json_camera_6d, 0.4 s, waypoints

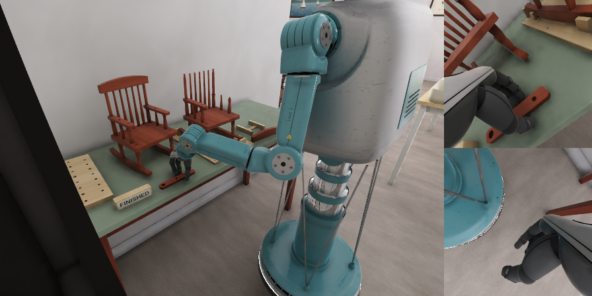R 612 227 1238, 49 87 -2, -56 34 76, 24, tips 15 19 124, 16 74 126, 6 43 74. L -150 100 896, 0 87 49, 69 35 -63, 37, tips 15 -20 125, 24 -72 126, 6 -72 125. Base. Camera 1260, 0 -87 -49
{"right": {"position": [0.612, 0.227, 1.238], "rotation": [-0.668, 0.362, -0.650, -0.556, 0.337, 0.760], "gripper": 0.024, "thumb": [0.015, 0.019, 0.124], "index": [0.016, 0.074, 0.126], "middle": [0.006, 0.043, 0.074]}, "left": {"position": [-0.150, 0.100, 0.896], "rotation": [0.720, -0.342, 0.604, 0.694, 0.351, -0.628], "gripper": 0.037, "thumb": [0.015, -0.020, 0.125], "index": [0.024, -0.072, 0.126], "middle": [0.006, -0.072, 0.125]}, "base": [0.000, 0.000, 0.000]}

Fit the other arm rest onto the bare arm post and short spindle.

{"right": {"position": [0.612, 0.227, 1.238], "rotation": [-0.668, 0.363, -0.650, -0.556, 0.337, 0.760], "gripper": 0.025, "thumb": [0.015, 0.019, 0.125], "index": [0.016, 0.074, 0.126], "middle": [0.006, 0.043, 0.075]}, "left": {"position": [-0.150, 0.101, 0.896], "rotation": [0.719, -0.342, 0.605, 0.695, 0.351, -0.628], "gripper": 0.018, "thumb": [0.015, -0.031, 0.124], "index": [0.024, -0.062, 0.126], "middle": [0.006, -0.063, 0.125]}, "base": [0.000, 0.000, 0.000]}
